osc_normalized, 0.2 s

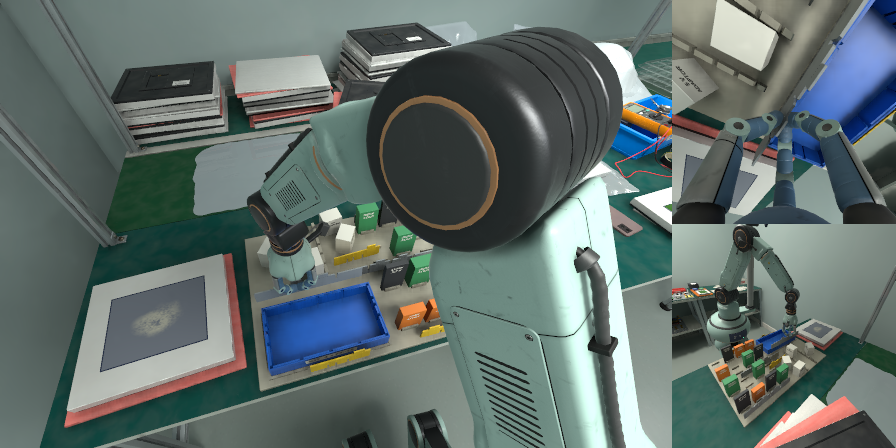R 401 185 847, 1 -1 -100, -100 -1 -1, 0, tips 0 -9 147, 6 5 146, -6 5 146. Base. Camera 53 190 1437, 63 -17 -76, -26 -96 0

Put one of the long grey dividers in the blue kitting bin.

[-0.185, -0.037, 0.108, -0.017, -0.025, 0.001, 1.00, 0.000, 0.000, 0.000, 0.000, 0.000, 0.000, 0.000, 0.000, 0.000, 0.000, 0.000, 0.000]
